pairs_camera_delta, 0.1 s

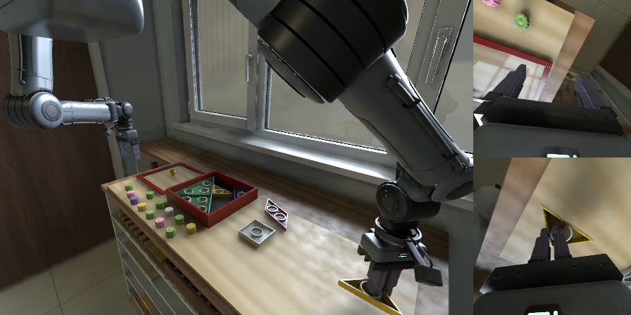R 296 270 442, 0 94 34, -100 3 -6, 13. L -497 -9 989, 0 94 35, -84 -19 51, 94. Base. Camera 1206, 1 -94 -35

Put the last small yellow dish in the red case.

R: position x=-23 y=-35 z=+10 rotation rx=+0.2 ry=-6.3 rz=-1.8 grip=-9 | L: position x=+0 y=+0 z=+0 | base forward=+0 left=+0 turn_left=+0.0
